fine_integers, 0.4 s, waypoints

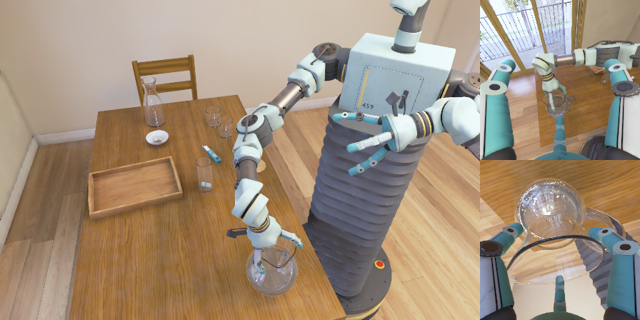R 564 -132 181, -29 18 -94, -96 -1 29, 121, tips 0 -70 147, 50 29 147, -67 38 147. L 433 -20 519, 50 -79 -35, -70 -61 39, 142, tips 0 82 147, 71 -41 147, -71 -41 147. Camera 1119 88 1012, -66 -39 -64, -52 86 0
56427,-13246,18065,21117,-21574,-5170,12107,0,-7047,14710,5011,2877,14692,-6717,3835,14672,43302,-1986,51883,20124,-6071,10992,14210,0,8202,14656,7110,-4105,14652,-7110,-4104,14652

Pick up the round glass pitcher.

56360,-13187,18061,21141,-21707,-5231,9533,0,-4393,14728,1925,1096,14082,-3299,1915,14994,43313,-1986,51879,20122,-6077,11000,14210,0,8202,14656,7110,-4105,14652,-7110,-4105,14652
